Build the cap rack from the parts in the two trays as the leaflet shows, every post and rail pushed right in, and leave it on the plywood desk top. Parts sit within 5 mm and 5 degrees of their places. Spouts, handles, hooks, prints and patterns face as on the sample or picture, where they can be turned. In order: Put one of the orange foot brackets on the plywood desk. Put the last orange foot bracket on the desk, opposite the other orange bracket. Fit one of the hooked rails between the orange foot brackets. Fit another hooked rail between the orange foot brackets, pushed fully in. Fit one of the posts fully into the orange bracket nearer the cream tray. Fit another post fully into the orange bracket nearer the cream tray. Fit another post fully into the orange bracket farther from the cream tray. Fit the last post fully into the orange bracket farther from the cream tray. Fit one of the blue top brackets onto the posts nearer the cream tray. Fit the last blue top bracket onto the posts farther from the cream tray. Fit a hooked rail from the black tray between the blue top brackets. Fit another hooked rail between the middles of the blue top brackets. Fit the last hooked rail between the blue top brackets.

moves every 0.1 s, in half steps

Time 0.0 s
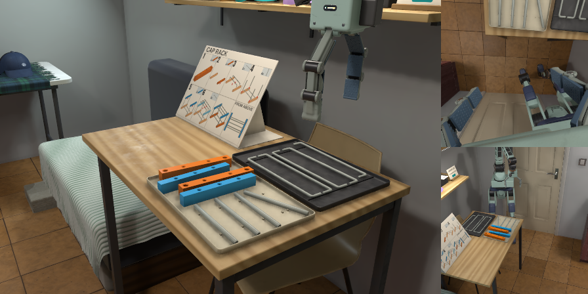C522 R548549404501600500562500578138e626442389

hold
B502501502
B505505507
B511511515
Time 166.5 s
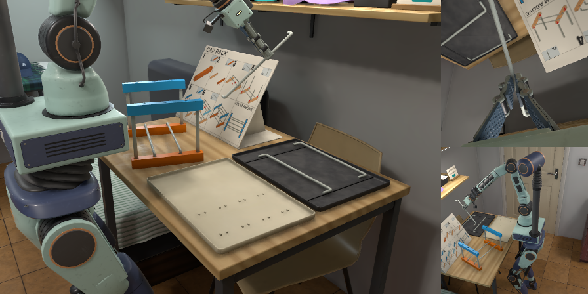C522 R532548552564575520469501595006e448444480

R404462565478470475500
R401466565477470474500
R399472564475472473500
R398480559473474472500
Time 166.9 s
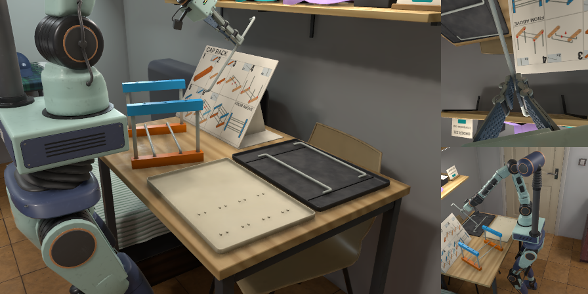C522 R511541566573564522452525584006e440442482

R400490553472474471500
R400496550470474469500
R398508546465474466500
R398518539463474462500
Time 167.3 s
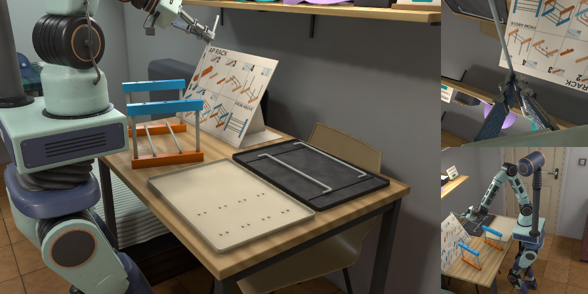C522 R488541576583550524447556563006e438445492

R405532529460474460500
R415544517457476460500
R429558504455480459500
R440566495457484460500
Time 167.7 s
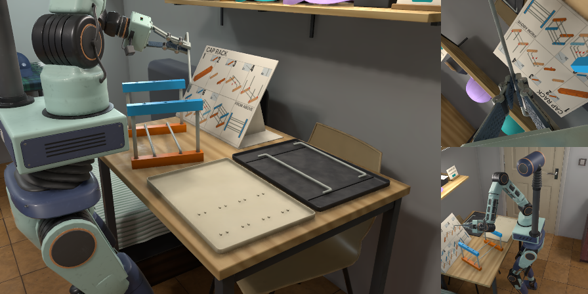C522 R471552578591532526461586532006e436455514

R450574485454486461500e475586607
R457576478456488462500
R469570478462492467500
R476558481469494474500e444568556
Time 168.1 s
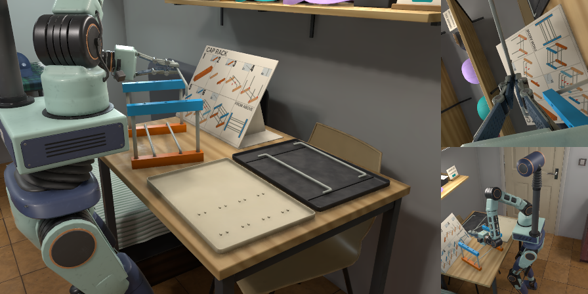C522 R462567574595514527485599502006e429475535

R489532488482498487500e457532524
Re482508505
R501500498
hold
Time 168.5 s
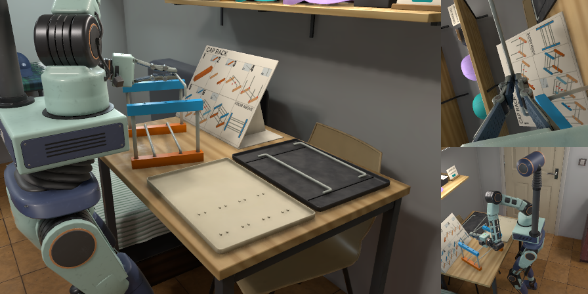C522 R462570573595513527488599496006e423479538

R500502500
R501510498501500498500
R503516499
R500518500
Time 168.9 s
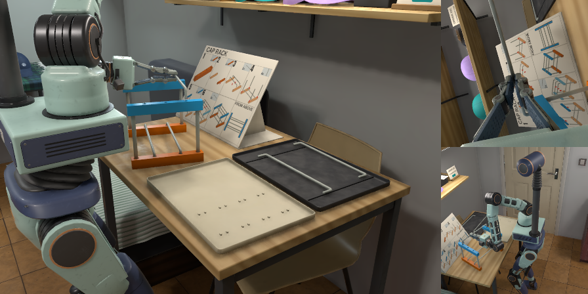C522 R462572573596512527489599497006e423481539

R500518500
R500516500
R500512500
hold
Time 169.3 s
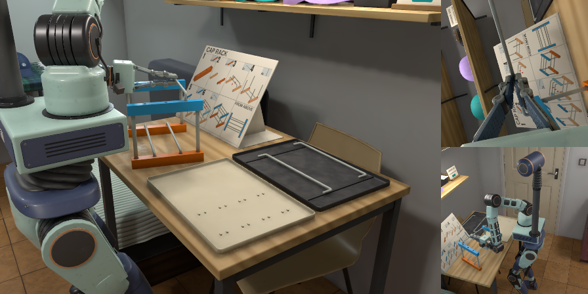C522 R462575573596512527489599497006e423483541

R500504500
hold
hold
R500510500501500503500
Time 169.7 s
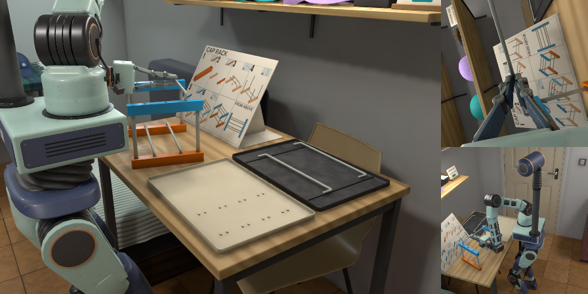C522 R462575573596512527489599496006e423484541

R500518500499500504500
R500524500
R500526500499500504500
R498526499498498506500
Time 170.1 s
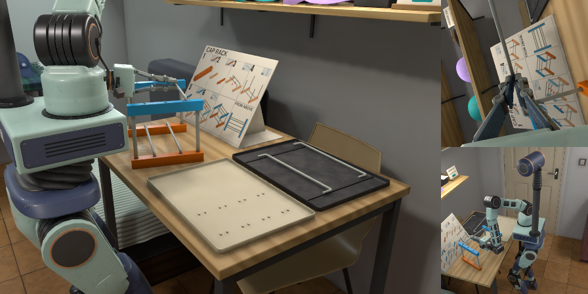C522 R462578573595512527488599497006e422486543

R497514501
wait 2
R497508501498500503500
R497504501499500502500
R497502501500500500500
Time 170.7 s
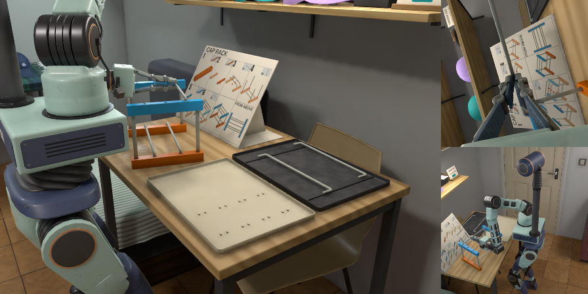C522 R462578573595513527488599497006e422486543

hold
hold
R500500500
hold
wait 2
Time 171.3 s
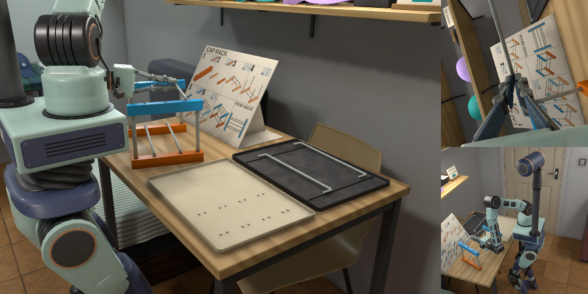C522 R462578573595512528488599497006e422486542

R500500500500500500513
hold
hold
hold
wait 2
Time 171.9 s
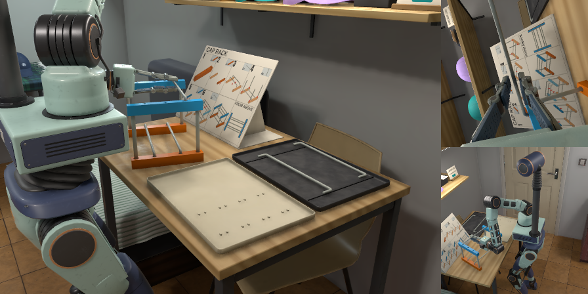C522 R462578573595513528488599497019e422486543

R485498497e478496497
R471492492e458488490
R461478490503500502500e464476482
R463466487507502507500
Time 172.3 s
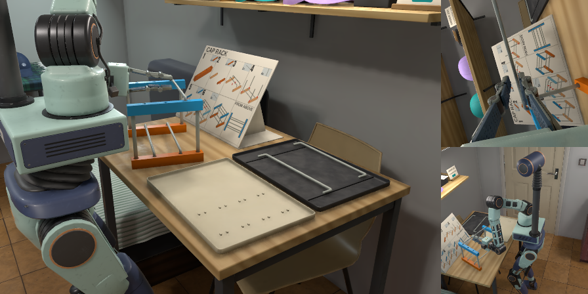C522 R456576571595513528487599498019e416483540

R486460485519504515500
R507458486531506526500
R532460486541510536500
R548462487545514541500
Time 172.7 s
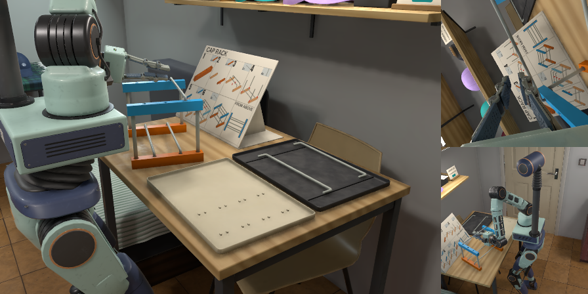C522 R457567568593524527470593519019e421469530

R559470492545518541500
R567476495545520541500
R579484499543522540500
R592488498541524538500
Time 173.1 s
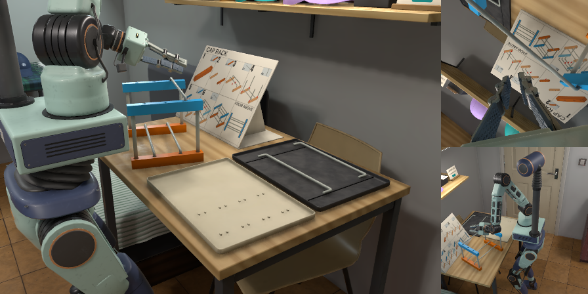C522 R471562567586544525450569553019e432454512

R602496493537524535500
R609502483535524534500
R609508473530522531500
R607514462527522528500
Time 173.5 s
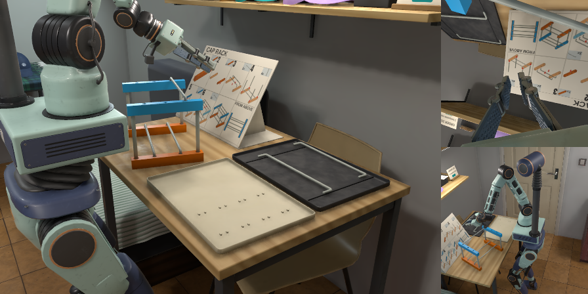C522 R494562564578559523448538577019e440448498

R604518453525524527500
R606522442525526527500
R600524440523526526500
R597526441522526528500
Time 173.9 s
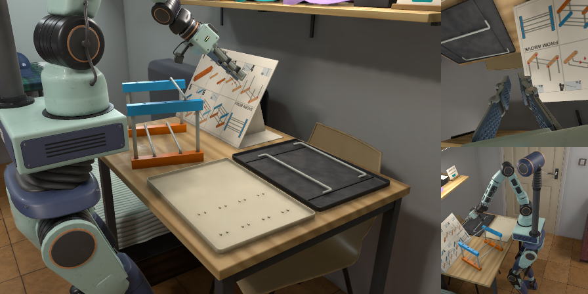C522 R517567553569570521459513590019e447446491

R599530445521528526500
R600534450522530525500
R600538457519530525500
R598538464517530524500
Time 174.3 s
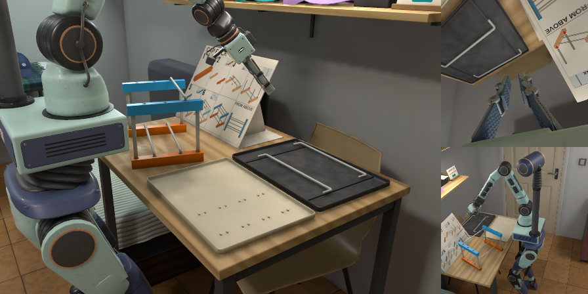C522 R538574542557580518480492598019e458450490

R596538467517532524500
R596542467517534524500
R597546465516538526500
R593552467515540527500
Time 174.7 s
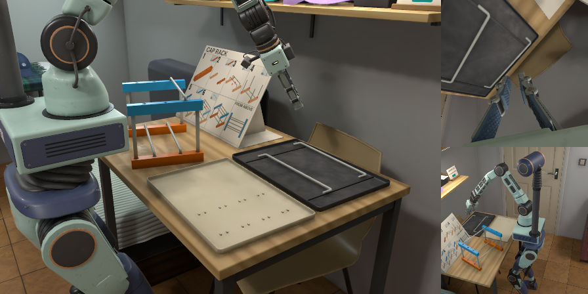C522 R559583535546588515509479597019e479460483

R589556469516544530500
R585560472516548530500
R578564476514552529500
R569566477511554530500
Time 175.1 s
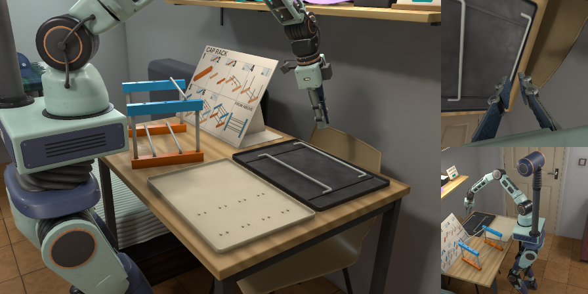C522 R578596529529595511548476585019e500481476

R557564481507554529500
R547562484503554527500
R537554489501548523500
R528542491500538517500
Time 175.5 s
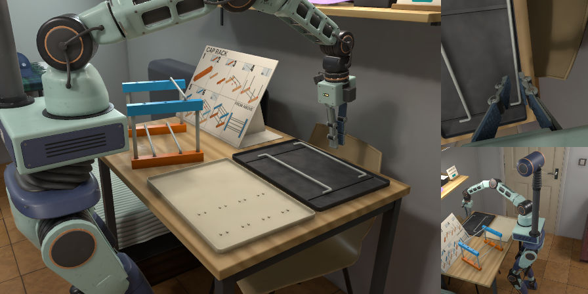C522 R588610525510599506580488559019e510505481

R518522495500522510500
R507506500
R502498501499502497500
hold
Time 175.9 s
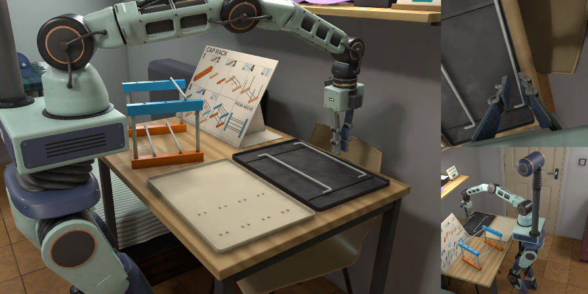C522 R590613525506600505586492551019e512513483

hold
R511506471500500500496
R519512440
R524516424
